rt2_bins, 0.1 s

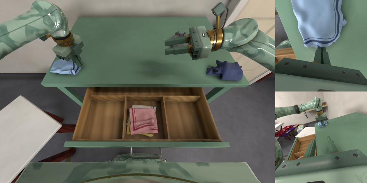R 540 -110 940, 9 96 -25, 100 -10 0, 37. L 591 288 806, 2 5 -100, 94 -35 0, 3. Base. Head 0 60. Camera 212 0 1186, 50 0 -87, 0 -100 0

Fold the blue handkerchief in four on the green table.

0 128 128 128 128 128 128 169 128 122 135 126 130 132 242 128 128 128 128 128
